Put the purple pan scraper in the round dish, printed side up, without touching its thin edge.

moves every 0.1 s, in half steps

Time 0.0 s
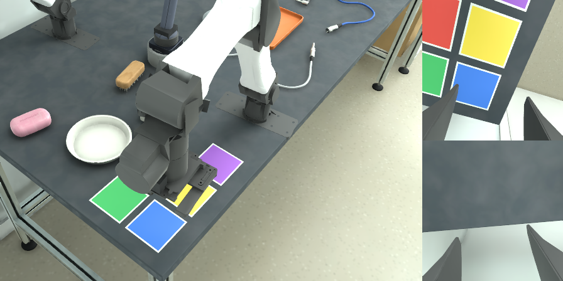C547 R371667442502600501588499453075 L501669373500600502588501453075

L500500500500500500491
L496496518498506500500
L490490544496518502488
L485488584494534502500
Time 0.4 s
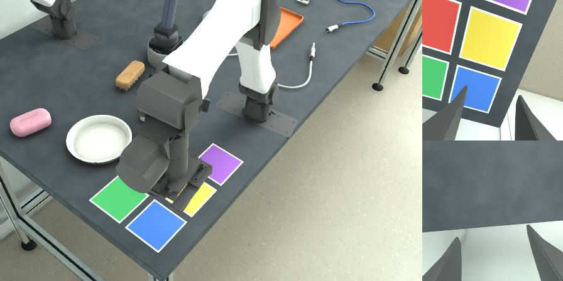C547 R371667442502600501588499453075 L500670376500600503587501451056

L477484622494550504491
L471480644492562506500
L471486650494566506491
L473494648494570504500
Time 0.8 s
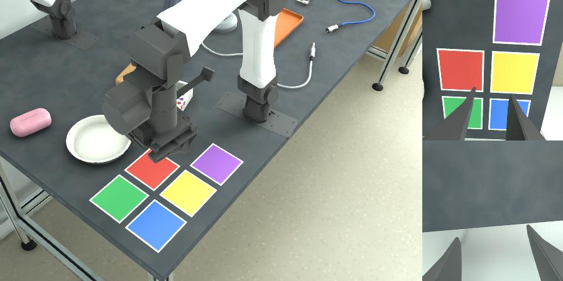C547 R371667442502600501588499453075 L496667398500600501569501428038

L473500644496572502491
L475500638496572502500
L477500628496572502490
L481500618496572502500
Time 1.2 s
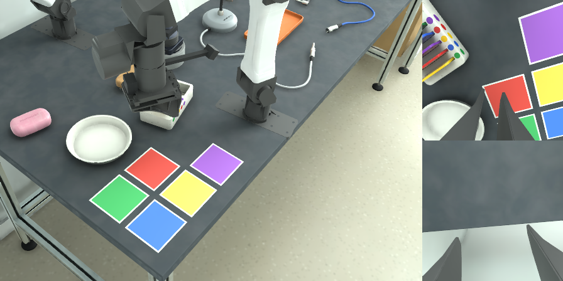C547 R371667442502600501588499453075 L492667420500600501538501408019

L481502606496572502491
L483504596496572502500
L485506584496572502500
L487508574496572502500
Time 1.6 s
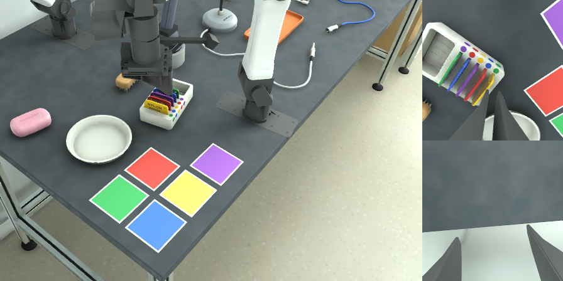C547 R371667442502600501588499453075 L489668436500600501503501400010

L488510562496572502500
L490512548496568504500
L492512534496558504500
L494510518496544504500
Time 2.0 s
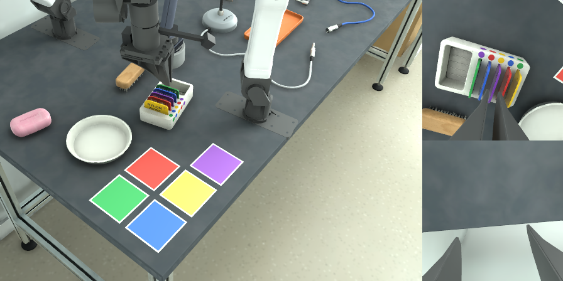C547 R371667442502600501588499453075 L487670445500600501472501404010

L496504506
hold
hold
L498502496498508502500
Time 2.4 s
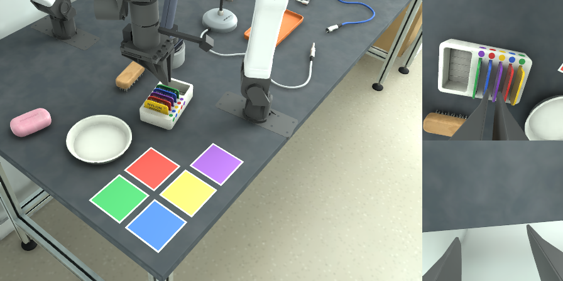C547 R371667442502600501588499453075 L487670445499600500465500406010

L492518492498504502500
L484534486496502500500
L482546486
L482550486496502500500
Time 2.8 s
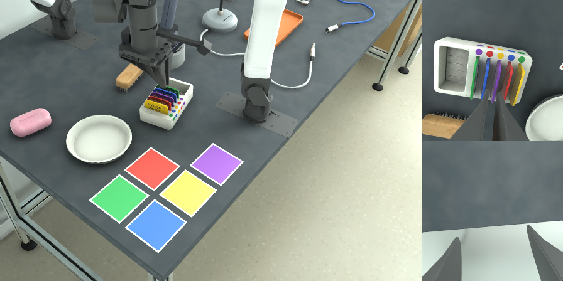C547 R371667442502600501588499453075 L485673444499600500464499407010

L486542488496502502500
hold
hold
hold
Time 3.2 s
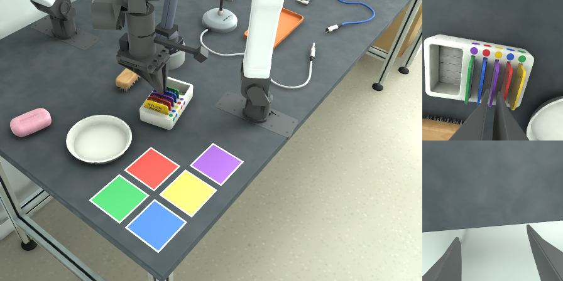C547 R371667442502600501588499453075 L484676444498600499464498407010

L496510494498496504500
L496512494498492506500
L500524494498490504500
L502532494498492502500
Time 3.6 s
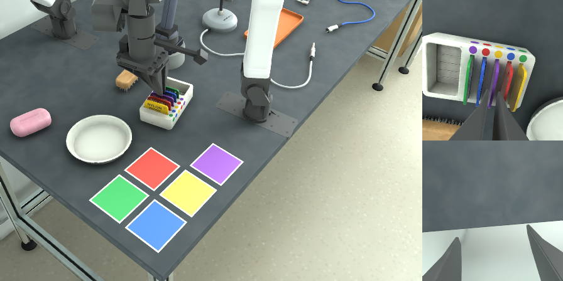C547 R371667442502600501588499453075 L483678444497600499465498406010

L500536494
L498536494498494500500
L496528494
L496522494
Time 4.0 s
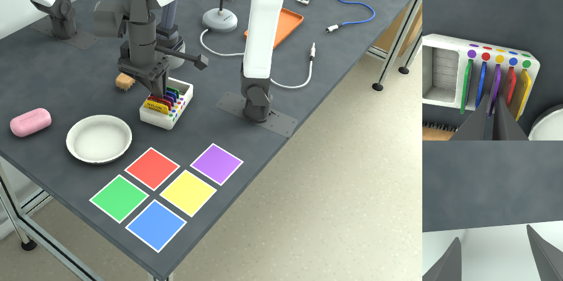C547 R371667442502600501588499453075 L484681444496600499466498406010

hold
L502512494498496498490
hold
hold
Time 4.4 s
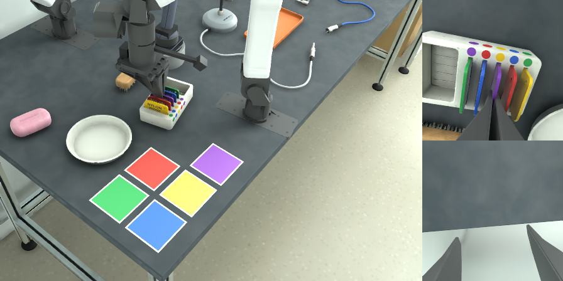C547 R371667442502600501588499453075 L483682444495600499467498406002

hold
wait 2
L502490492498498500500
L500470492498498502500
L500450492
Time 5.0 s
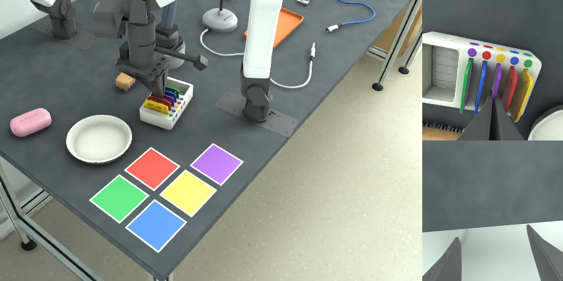C547 R371667442502600501588499453075 L483682444496600499467498406002

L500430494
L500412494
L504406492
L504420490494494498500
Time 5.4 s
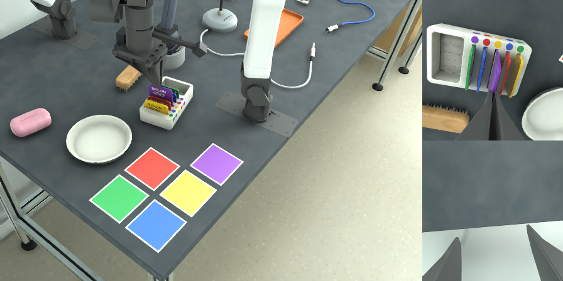C547 R371667442502600501588499453075 L481671444494600499467497406000

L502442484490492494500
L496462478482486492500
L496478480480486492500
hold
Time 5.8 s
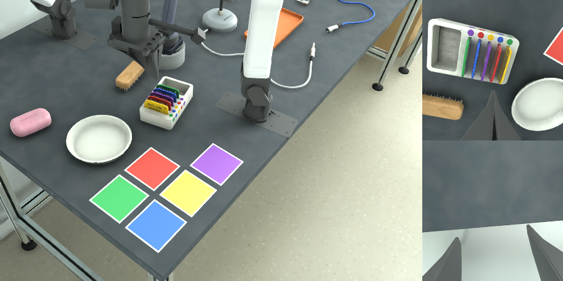C547 R371667442502600501588499453075 L480665442495600494471493405000

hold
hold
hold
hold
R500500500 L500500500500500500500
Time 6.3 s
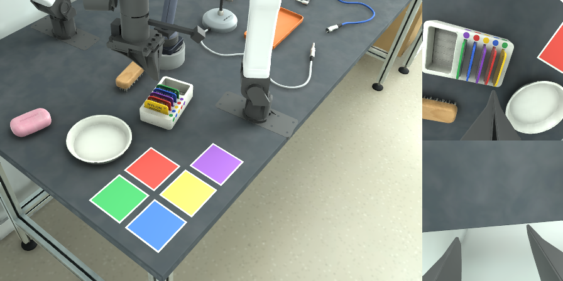C547 R371667442502600501588499453075 L481665441497600491473490404000

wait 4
L502504502502502500510
L508526512508508502500
L514550522514514502500
L518566522518516502500
